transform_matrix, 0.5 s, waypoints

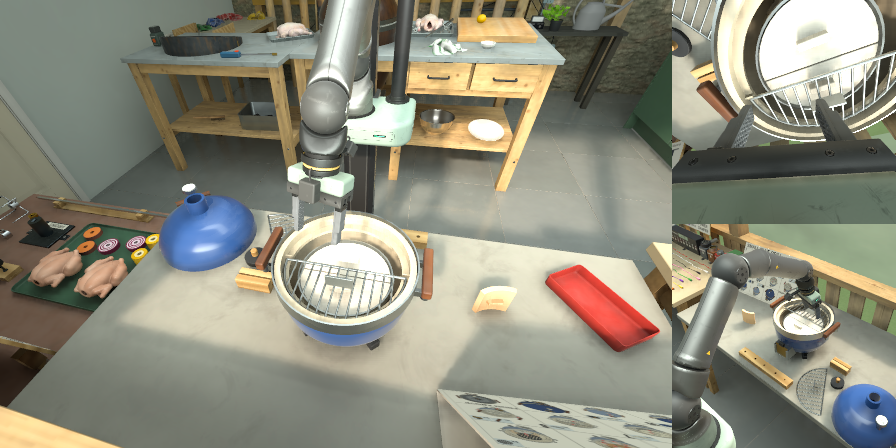R 713 75 237, 25 -7 -97, 26 97 0, 74. Base. Camera 1109 231 644, -70 -21 -68, -25 97 -4
matrix: -0.932 0.262 0.249 0.713 0.253 0.965 -0.069 0.075 -0.259 -0.001 -0.966 0.237; gripper: 0.074
base: 0.000 0.000 0.000

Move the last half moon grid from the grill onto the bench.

matrix: -0.966 0.002 0.258 0.773 0.003 1.000 0.002 0.130 -0.257 0.003 -0.966 0.226
